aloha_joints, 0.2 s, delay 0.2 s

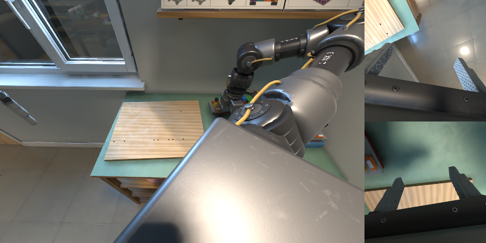R joints 48 110 -69 131 -67 -2 67, 205 -564 155, 0 0 -100, -72 70 0, 80. L joints 147 -5 -143 93 -28 54 -169, 518 57 411, 0 0 -100, 0 100 0, 110. Torso joints 831. Base. Head -52 50. Camera 97 -61 662, 39 -50 -77, -79 -62 0
[2.569, -0.082, -2.497, 1.619, -0.484, 0.951, -2.950, 1.00, 0.839, 1.924, -1.208, 2.293, -1.167, -0.041, 1.176, 0.73, 0.831, 0.000, 0.000, 0.000, -0.908, 0.878]

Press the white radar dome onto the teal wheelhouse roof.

done
